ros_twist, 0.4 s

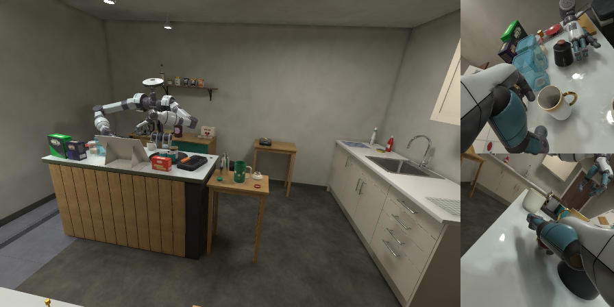R 514 -153 -4, 4 34 -94, 12 93 34, 0, tips 84 118 98, 33 100 129, 7 105 137. L 650 189 207, 1 1 -100, -34 94 1, 35, tips 23 -20 140, 23 -96 141, 8 -54 93. Base. Camera 2498 1358 753, -94 -13 -32, -16 98 6

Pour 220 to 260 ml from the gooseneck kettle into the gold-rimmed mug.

right_twist: {linear: {x: 0.000, y: -0.003, z: -0.005}, angular: {x: 0.00, y: 0.00, z: 0.00}}
right_gripper: {position: 0.000}
right_thumb: {thumb_x: 0.000, thumb_y: -0.003, thumb_z: -0.001}
right_index: {index_x: 0.000, index_y: 0.000, index_z: 0.000}
right_middle: {middle_x: 0.000, middle_y: 0.000, middle_z: 0.000}
left_twist: {linear: {x: 0.000, y: 0.000, z: 0.000}, angular: {x: 0.00, y: 0.00, z: 0.00}}
left_gripper: {position: 0.035}
left_thumb: {thumb_x: 0.000, thumb_y: 0.000, thumb_z: 0.000}
left_index: {index_x: 0.000, index_y: 0.000, index_z: 0.000}
left_middle: {middle_x: 0.000, middle_y: 0.000, middle_z: 0.000}
cmd_vel: {linear: {x: 0.000, y: 0.000}, angular: {z: 0.000}}
